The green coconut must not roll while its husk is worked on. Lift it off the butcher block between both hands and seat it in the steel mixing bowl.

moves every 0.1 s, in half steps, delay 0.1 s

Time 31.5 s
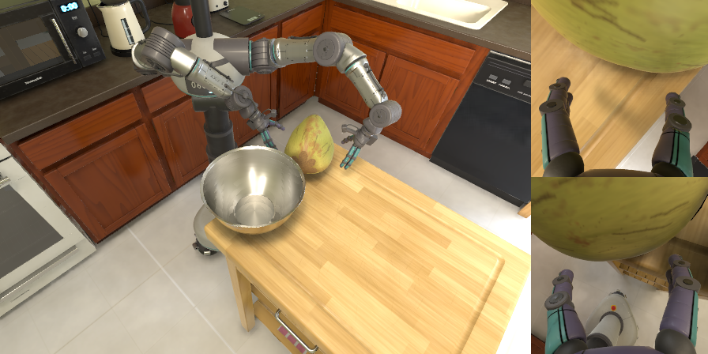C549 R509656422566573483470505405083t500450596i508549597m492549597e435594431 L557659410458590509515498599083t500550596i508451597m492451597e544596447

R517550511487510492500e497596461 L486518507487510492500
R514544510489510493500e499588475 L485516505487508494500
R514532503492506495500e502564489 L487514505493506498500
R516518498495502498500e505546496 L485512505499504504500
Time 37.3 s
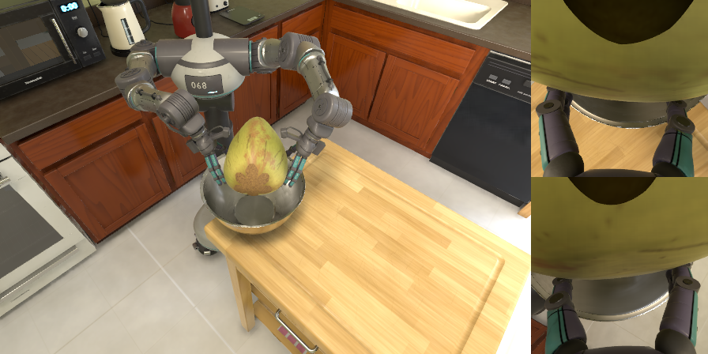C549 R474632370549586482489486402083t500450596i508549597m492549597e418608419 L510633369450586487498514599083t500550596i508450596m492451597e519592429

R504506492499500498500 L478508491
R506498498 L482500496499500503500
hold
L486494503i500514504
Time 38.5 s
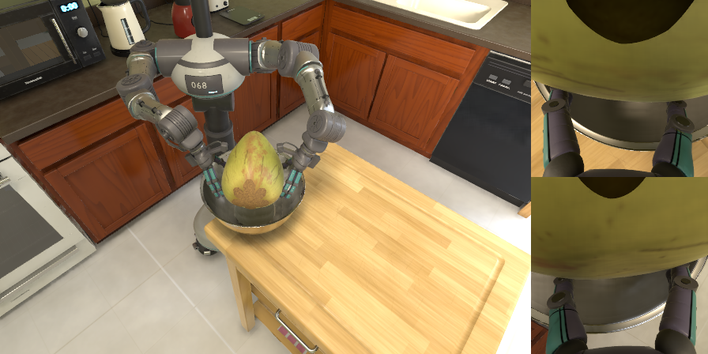C549 R473642369548586483490487401083t500450596i508550597m492549597e417613418 L510642368450586487497513599083t500550596i508451597m492451597e519596427

R512536504505502496500t500515504 L486540503505500502500
R512534504505502496500 L485538501505500502500
R512530504503500497500 L485532501
R514526503503500497500 L488528502504502501500i500514503
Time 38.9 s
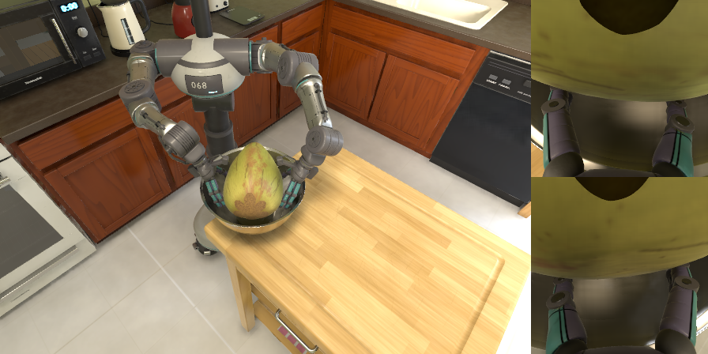C549 R473652369549586487490491401083t500450596i508550597m492549597e417617418 L510652368450586490497510599083t500550596i508451597m492451597e519600425

R514522503t500514504 L488526502
R512518504501502497500 L485522501503500501500t500496502
R512512504501502497500 L485516501503500503500
R512508504 L485512501
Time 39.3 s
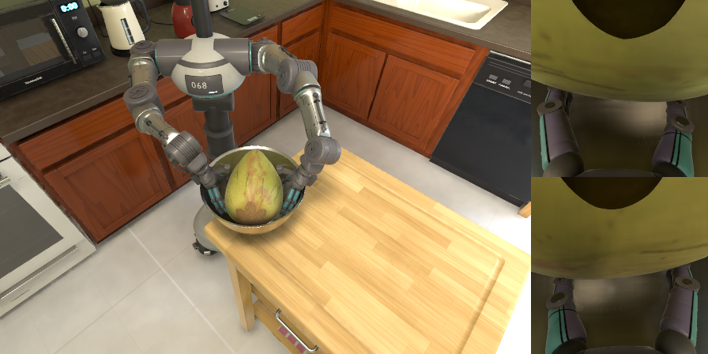C549 R473657369549587489490493401083t500450596i508549597m492549597e419620418 L510656368450586492497507600083t500550596i508451597m492451597e519605424

R512502504t500514504 L485508501
R511498502
R513496502501500496500t500513504 Li500513504
Ri500482504 Lt500495502
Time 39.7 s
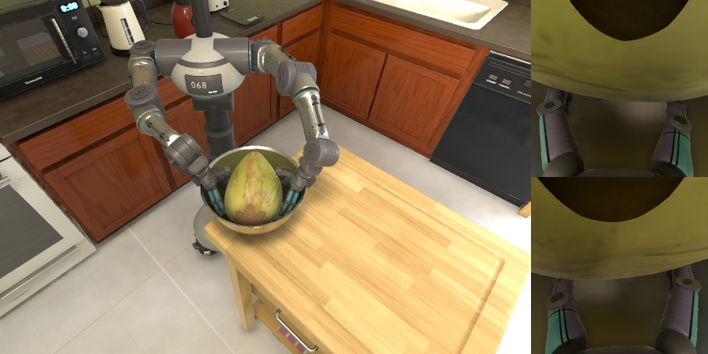C549 R473658369548587489490493401083t500450596i508550596m492549597e419621418 L509657368451587492497508600083t500551596i508451597m492451597e518605424

Lt500494502
hold
R511494502t500508502i500485503m500504498 L490500502t500498501i500510503m500497499
Rt500503500i500490502m500507496 Lt500502498i500505501m500493496
R507494502t500498498i500494501m500509495 L494502500t500506495i500501499m500491495
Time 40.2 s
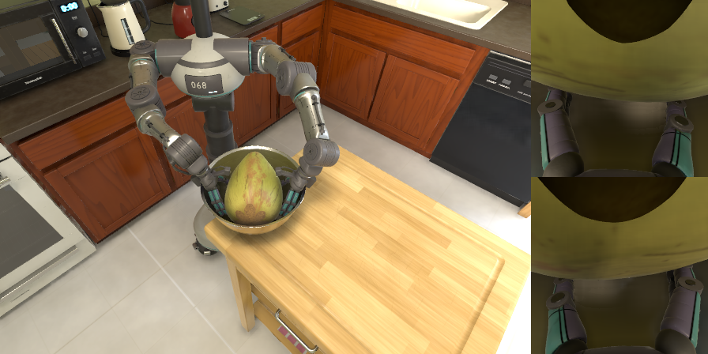C549 R473658369548587489490493401083t500450596i508551596m492551596e419621418 L509657368451587492497508600083t500551596i508451597m492449596e518605424

R504494501t500496497i500495501 L496502501t500508494i500499498
R503494501t500495496i500496500e496508499 L499500503t500508494i500497498
R500494500t500493496i500497500 L501498502i500496498
R498492501t500493496i500498500 L503498501t500502498i500497498m500496497
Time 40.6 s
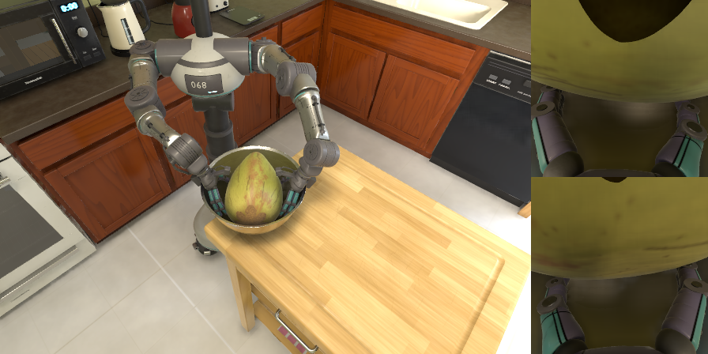C549 R473658369549587489489493401083t500446592i508552594m492557593e419622418 L509657368451587492497507600083t500558590i508447594m492445593e518605423

R496490501t500495497i500499500m500502498 L505496502t500500501i500497499m500495497
R496488499t500498499i500498501 L507494502i500498499
R494484502 L508488504i500498499m500494496
R492480503t500500501i500499502m500501500 L508482505m500494496
